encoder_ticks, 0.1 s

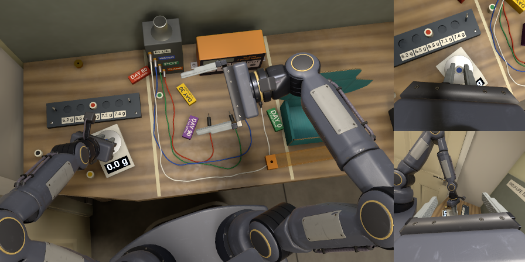R joints -9 -3 -15 110 61 80 47, 364 -97 1231, 11 98 -17, 91 -3 42, 110. L joints -2 25 -1 121 -13 13 153, 456 146 896, 35 -28 -89, -61 -79 1, 21. Torso joints 500. Base. Camera 109 -14 1965, 26 -9 -96, -32 -95 0
1947,2013,1880,3305,2743,2958,2586,110,2024,2338,2041,3429,1902,2193,3784,21,500,0,0,2048

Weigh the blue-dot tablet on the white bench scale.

1947,2013,1880,3305,2743,2958,2586,110,2024,2348,2038,3429,1902,2183,3783,18,501,0,0,2048
